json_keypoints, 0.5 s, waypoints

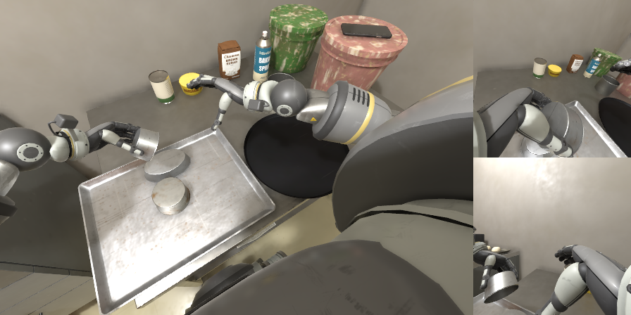R 551 -151 238, 27 74 -61, 90 3 43, 81, tips 13 -19 99, 18 97 99, 3 99 101, -11 99 97, -24 96 80. L 584 14 177, -32 -72 -62, -95 24 21, 70, tips 13 2 106, 17 -80 106, 3 -81 106, -11 -77 102, -23 -78 91. Camera 199 -36 563, 47 -29 -83, -52 -86 0
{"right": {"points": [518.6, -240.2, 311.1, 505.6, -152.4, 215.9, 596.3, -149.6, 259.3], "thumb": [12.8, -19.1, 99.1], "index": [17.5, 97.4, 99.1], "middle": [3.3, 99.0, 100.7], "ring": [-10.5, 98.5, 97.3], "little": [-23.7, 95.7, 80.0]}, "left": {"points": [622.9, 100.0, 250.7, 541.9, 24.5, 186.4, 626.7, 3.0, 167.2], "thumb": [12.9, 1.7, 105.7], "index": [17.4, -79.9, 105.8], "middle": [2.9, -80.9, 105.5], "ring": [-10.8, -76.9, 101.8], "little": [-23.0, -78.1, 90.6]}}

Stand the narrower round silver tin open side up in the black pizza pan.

{"right": {"points": [517.8, -189.8, 259.4, 509.3, -77.5, 194.4, 592.1, -83.3, 251.1], "thumb": [12.8, -19.5, 98.9], "index": [17.4, 97.5, 99.0], "middle": [3.3, 98.9, 100.8], "ring": [-10.6, 98.5, 97.3], "little": [-24.0, 95.5, 79.3]}, "left": {"points": [615.0, 139.6, 230.4, 544.0, 38.7, 206.8, 611.9, 24.0, 181.5], "thumb": [12.9, -13.8, 107.6], "index": [17.4, -70.3, 106.7], "middle": [3.4, -74.9, 105.5], "ring": [-10.4, -74.0, 101.9], "little": [-23.1, -78.4, 90.2]}}
